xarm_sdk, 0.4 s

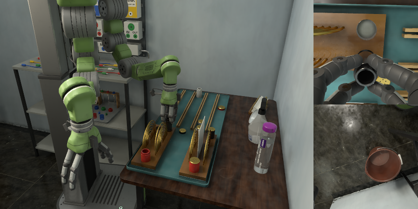R 202 -536 154, 0 0 -100, 48 88 0, 126, tips 18 -74 147, 18 74 147, -18 74 147, -18 -74 147. L 395 -78 86, 0 0 -100, 17 98 0, 5, tips 19 9 146, 18 -12 146, -18 -8 147, -18 10 146. Base. Camera 511 -1138 698, -14 88 -45, 99 16 -1
right.set_servo_cartesian([201.8, -535.7, 154.5, 179.8, -0.3, 151.3])
right.set_gripper_position(850)
right.move_thumb(18.4, -73.8, 146.7)
right.move_index(18.4, 73.7, 146.7)
right.move_middle(-18.4, 73.7, 146.7)
right.move_ring(-18.4, -73.7, 146.7)
left.set_servo_cartesian([394.7, -77.6, 86.0, -179.9, -0.1, 170.0])
left.set_gripper_position(31)
left.move_thumb(19.4, 8.9, 146.4)
left.move_index(18.4, -11.6, 145.9)
left.move_middle(-18.4, -8.4, 147.0)
left.move_ring(-18.4, 10.1, 145.7)
base.move(0.0, 0.0, 0.0)

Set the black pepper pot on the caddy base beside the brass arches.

right.set_servo_cartesian([201.7, -535.7, 154.6, 179.8, -0.3, 151.3])
right.move_index(18.4, 73.6, 146.7)
right.move_middle(-18.4, 73.6, 146.7)
left.set_servo_cartesian([396.0, -77.1, 79.0, -179.9, -0.1, 170.0])
left.set_gripper_position(0)
left.move_thumb(18.4, 1.2, 143.0)
left.move_index(18.4, -2.0, 141.6)
left.move_middle(-18.4, 4.4, 141.5)
left.move_ring(-18.4, -0.2, 141.3)
base.move(0.0, 0.1, 0.0)
